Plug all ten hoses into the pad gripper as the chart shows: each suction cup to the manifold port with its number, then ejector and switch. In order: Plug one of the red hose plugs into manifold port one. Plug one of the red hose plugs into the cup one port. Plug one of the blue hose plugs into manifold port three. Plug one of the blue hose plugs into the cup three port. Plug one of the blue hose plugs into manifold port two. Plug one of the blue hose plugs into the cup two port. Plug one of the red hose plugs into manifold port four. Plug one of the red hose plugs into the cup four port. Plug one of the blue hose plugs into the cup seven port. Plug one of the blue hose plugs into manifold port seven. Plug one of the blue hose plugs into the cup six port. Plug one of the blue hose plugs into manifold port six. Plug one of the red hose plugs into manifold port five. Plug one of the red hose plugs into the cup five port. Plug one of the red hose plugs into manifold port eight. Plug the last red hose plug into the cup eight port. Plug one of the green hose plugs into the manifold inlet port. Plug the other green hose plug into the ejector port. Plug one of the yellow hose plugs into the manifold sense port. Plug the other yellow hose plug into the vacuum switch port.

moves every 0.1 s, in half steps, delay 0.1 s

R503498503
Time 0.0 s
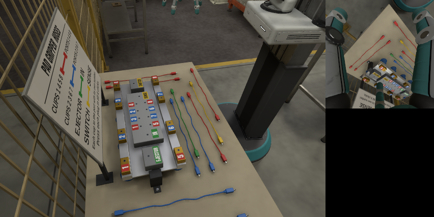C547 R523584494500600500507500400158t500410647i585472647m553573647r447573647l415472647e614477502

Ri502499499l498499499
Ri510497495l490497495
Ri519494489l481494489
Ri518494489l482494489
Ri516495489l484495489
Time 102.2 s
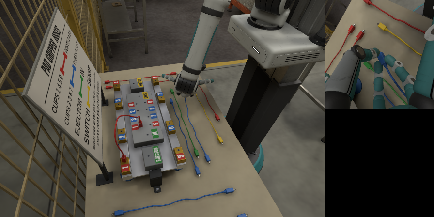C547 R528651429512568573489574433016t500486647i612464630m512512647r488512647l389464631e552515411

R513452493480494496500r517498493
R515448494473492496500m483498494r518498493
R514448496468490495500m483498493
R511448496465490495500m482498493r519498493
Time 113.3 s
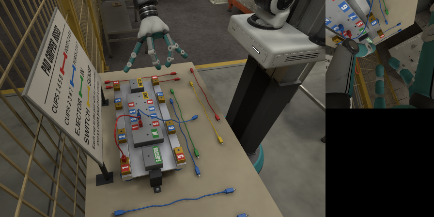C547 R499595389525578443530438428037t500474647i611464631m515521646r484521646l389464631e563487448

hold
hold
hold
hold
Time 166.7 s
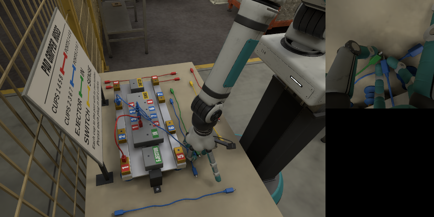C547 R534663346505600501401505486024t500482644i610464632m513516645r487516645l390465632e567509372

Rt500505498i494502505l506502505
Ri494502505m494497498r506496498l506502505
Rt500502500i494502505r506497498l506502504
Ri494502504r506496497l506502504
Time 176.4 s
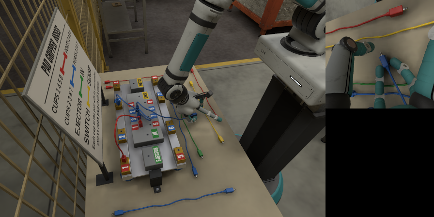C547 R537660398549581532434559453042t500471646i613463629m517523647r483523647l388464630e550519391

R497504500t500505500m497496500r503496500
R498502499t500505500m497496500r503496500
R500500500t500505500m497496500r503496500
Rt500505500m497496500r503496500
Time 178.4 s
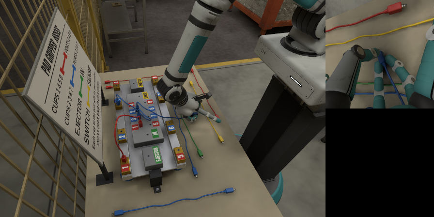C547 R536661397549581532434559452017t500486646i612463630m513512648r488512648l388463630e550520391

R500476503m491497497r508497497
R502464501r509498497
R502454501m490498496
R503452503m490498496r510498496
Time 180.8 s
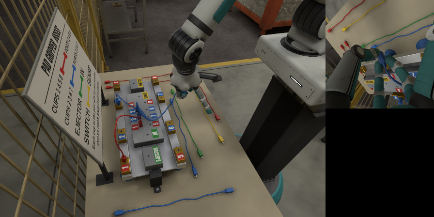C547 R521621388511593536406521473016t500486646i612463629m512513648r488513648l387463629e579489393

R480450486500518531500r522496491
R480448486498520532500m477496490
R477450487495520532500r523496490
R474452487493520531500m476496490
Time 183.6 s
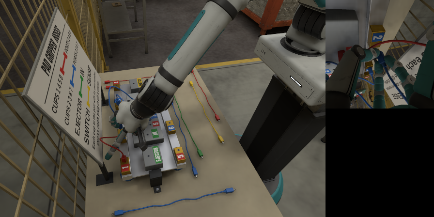C547 R466634355452583528430445545015t500486646i612463629m511512647r489512647l387463629e561513376

Rm467494482
R502500501r534493481
R502506501503500500500
R502512501506500499500m466494481
R500512503r535493480
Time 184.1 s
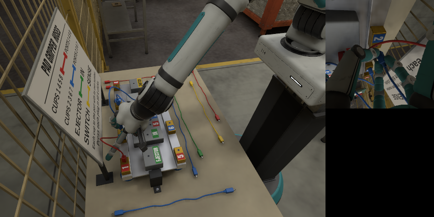C547 R466635355452583529430444544015t500486646i612463629m511512647r489512647l387463629e561513375

R500508503
R502508501m465494481r536493480
R504508501r536493479
R504510501m465494480
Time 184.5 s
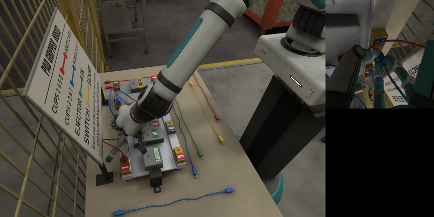C547 R465637355452583530430444543015t500486646i612463629m511512647r489512647l387463629e560516374

R504510501m464494480r537492479
Rr537492478
Rm464494479
Rm463494479r538492478
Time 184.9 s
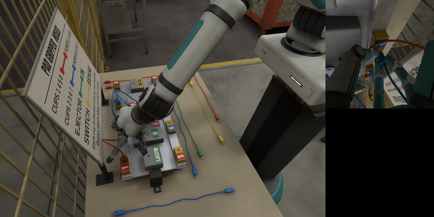C547 R466638355452582531430443543015t500486646i612463629m511512647r489512647l387463629e560516374

hold
R503506503r538492477
R503510503
R502514504m463493478r538491477
R502518504
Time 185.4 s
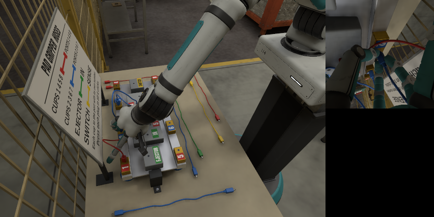C547 R466638355452582531430443543015t500486646i612463629m511512647r489512647l387463629e559516374

R503522505r538491476
R503524505
R505522504r538490476
R506518502
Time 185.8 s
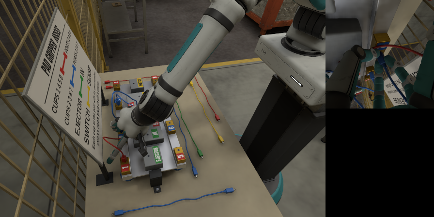C547 R465640355452582531430443543014t500487646i612463629m511512647r489512647l387463629e559517373

R506516502t500498501m463492478r539490476
R506508502
R503500503
R503500503t500498501m462492477r539489475
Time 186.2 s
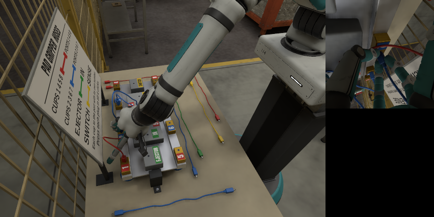C547 R466639355452582531430443543015t500486646i612463629m511512647r489512647l387463629e559517373

Rt500498501m462492477
hold
Rm462491477
R504500501t500501500m479497491r522495490
Ri499500501m492499497r509498497
R503500500i498501502m495499498r505498498l501500501
Rm496498498r504498498
Rm496498499r505498498
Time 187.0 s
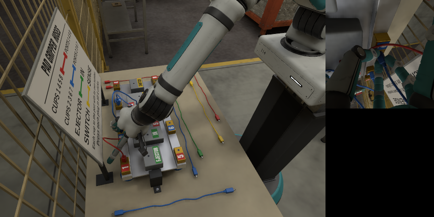C547 R466639355452583530430443543016t500487646i611464630m512512647r487512648l388463630e559517374

Rt500497500m497501499r504500498
Rt500493500i501499499m500504499r501504499l500500499
Rt500491500i502499498m501506499r500506499l499500499
Rt500491501m501506499
Rt500491502m501505500r501505499
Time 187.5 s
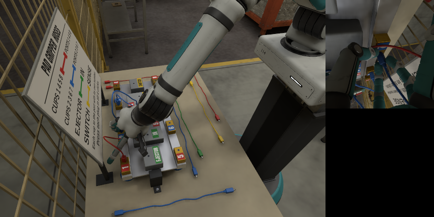C547 R466639355452583530430444543023t500483645i612464630m513516647r486516647l390464632e559517374

Rt500491503r501504499l497499497
Rt500491503m500501500
Rt500491503
Rt500490504m500499500r501501500
R503500503t500487504m502502500r499503500
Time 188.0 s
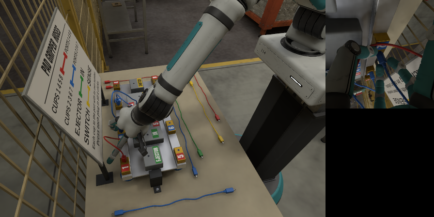C547 R466639355452583530430444543029t500480644i613463629m514519647r486520646l389464631e559517374

R503498503t500486504
R503494503t500485504r499502500
R503488503r499499500
R503472503
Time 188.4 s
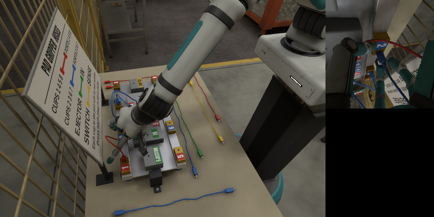C547 R466639355453583530430444543039t500469648i613463629m515521647r485523646l389464631e559516374

R511454499t500499501
R520440498t500506499
R526442506t500509498
R529454516
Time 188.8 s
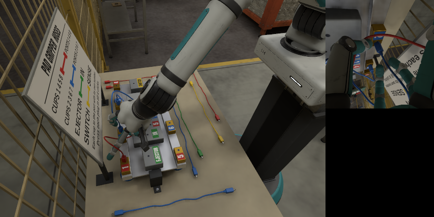C547 R468630354452583530430444543041t500466649i613463629m515521647r485521646l389464631e563510375

R528458520
R529460521
R531462525
R533464532
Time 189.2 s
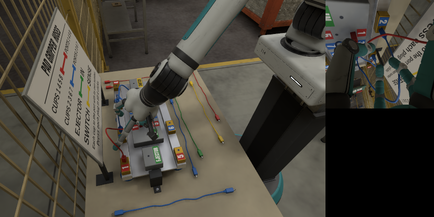C547 R474621357452583530430444543037t500473647i613463629m516521647r485521646l389464631e569502379

R533464535
R529468531
R518482519
R507494508
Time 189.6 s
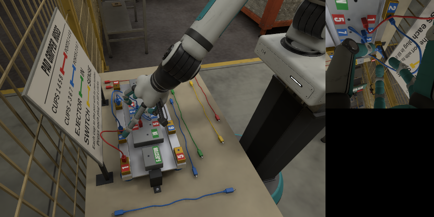C547 R480614363452583530430444543037t500473647i613463629m516521647r485521646l389464631e576494384

hold
hold
R510486503
R521474506
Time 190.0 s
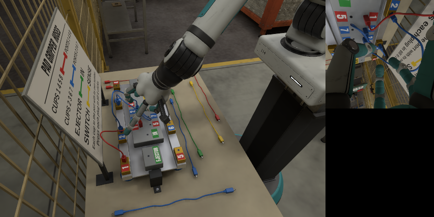C547 R481613364452583530430444543037t500473647i613463629m516521647r485521646l389464631e576494384

R538454513
R554442516
R572436520
R584442524
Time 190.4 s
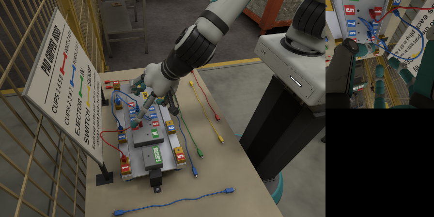C547 R488605365452583530430443543037t500473647i613463629m516521647r485521646l389464631e585487388

R585454525
R579468523
R560480518
R540488512
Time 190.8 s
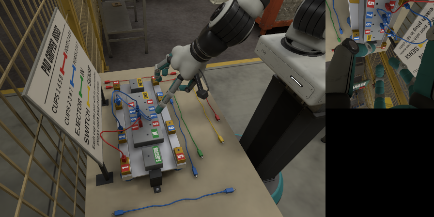C547 R506595370452582530430443543037t500473647i613463629m516521647r485521646l389464631e600479396

R521494506
hold
hold
hold
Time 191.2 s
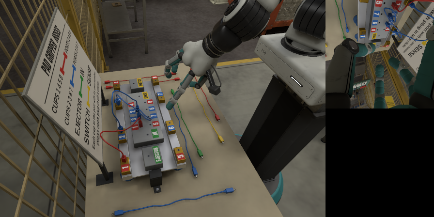C547 R511594371452583530430444543037t500473647i613463629m516521647r485521646l389464631e605477398

B500496500
B502486500
B504472500
B505458500
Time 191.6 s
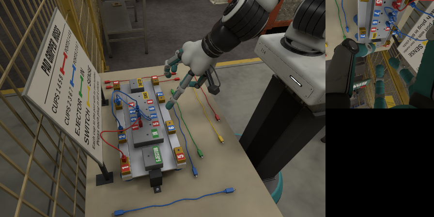C547 R511594372452582531430443543037t500473647i613463629m516521647r485521646l389464631e604477400

B506448500
B507442500
B508440500
B508442500
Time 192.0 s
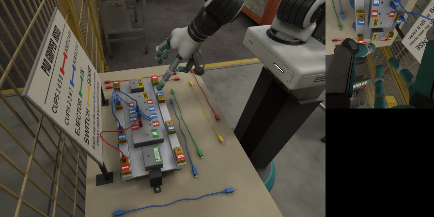C547 R503594393453583530430444543037t500473647i613463629m516521647r485521646l389464631e597477420

B507449500
B505460500
B503473500
B501488500
